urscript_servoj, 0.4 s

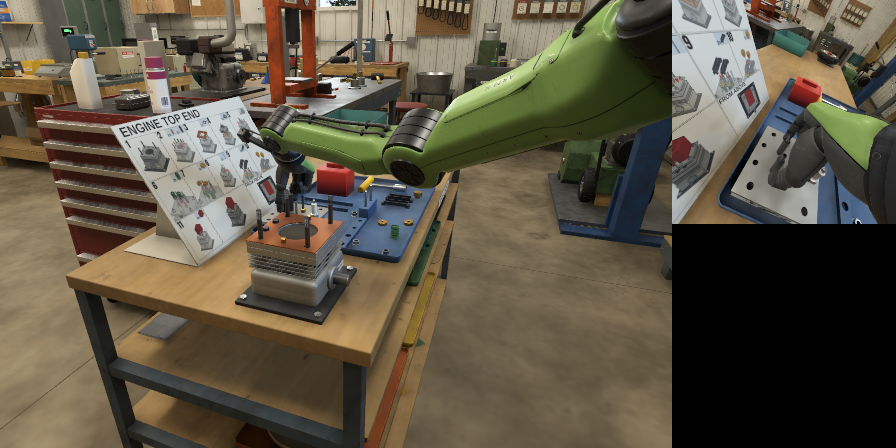R joints 40 47 43 -74 83, 494 -702 891, 20 -7 -98, -30 -95 0, 36, tips 15 12 124, 15 82 125, 6 44 74, -10 40 66. Torso joints 703. Base. Camera 320 181 1240, 7 -91 -42, -100 -7 -1
servoj([0.6924, 0.8210, 0.7543, -1.2913, 1.4557])
rq_move(161)
set_thumb([0.015, 0.012, 0.124])
set_index([0.015, 0.082, 0.125])
set_middle([0.006, 0.044, 0.074])
set_ring([-0.010, 0.040, 0.066])
set_torso([0.703])
set_base([0.000, 0.000, 0.0000])

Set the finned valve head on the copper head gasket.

servoj([0.6996, 0.8202, 0.7424, -1.2823, 1.4520])
rq_move(172)
set_thumb([0.015, 0.016, 0.124])
set_index([0.015, 0.078, 0.125])
set_ring([-0.010, 0.040, 0.067])
set_base([0.000, 0.000, -0.0001])
